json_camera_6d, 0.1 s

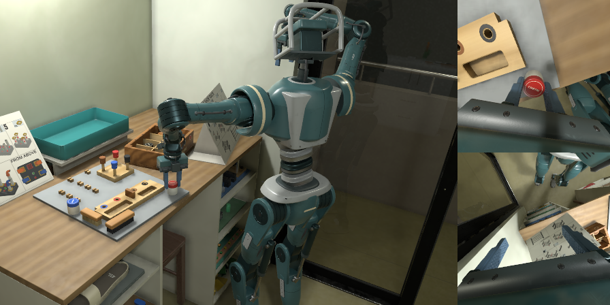R 249 -405 1814, -8 90 43, -61 30 -74, 110. L -221 125 1605, -7 90 43, 90 -13 42, 39. Base. Camera 869, 7 -90 -43
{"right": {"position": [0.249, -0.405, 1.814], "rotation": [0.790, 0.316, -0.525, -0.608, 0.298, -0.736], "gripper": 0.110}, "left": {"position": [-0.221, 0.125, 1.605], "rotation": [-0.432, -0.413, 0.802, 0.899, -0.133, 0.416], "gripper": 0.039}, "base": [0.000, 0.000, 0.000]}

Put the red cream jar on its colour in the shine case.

{"right": {"position": [0.249, -0.405, 1.814], "rotation": [0.790, 0.316, -0.525, -0.608, 0.298, -0.736], "gripper": 0.110}, "left": {"position": [-0.221, 0.122, 1.604], "rotation": [-0.432, -0.413, 0.802, 0.899, -0.134, 0.416], "gripper": 0.029}, "base": [0.000, 0.000, 0.000]}
